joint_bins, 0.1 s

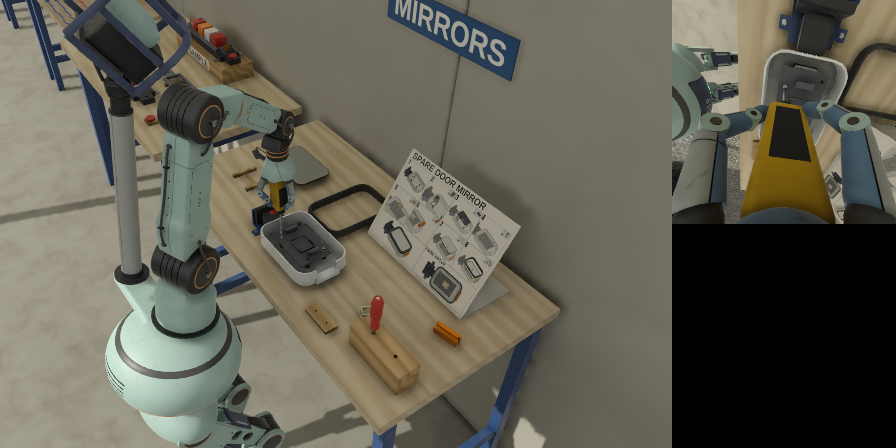R joints -22 -3 122 -5 54 47, 313 125 194, -1 -1 -100, 93 -37 0, 40, tips 0 -26 146, 28 16 146, -22 14 146. Torso joints 258. Base. Camera -384 -990 1241, 48 59 -65, 79 -61 2

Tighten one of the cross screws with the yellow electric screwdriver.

128 129 129 128 126 128 46 128 128 128 128 128 128 128 128 128 128 128 128 128
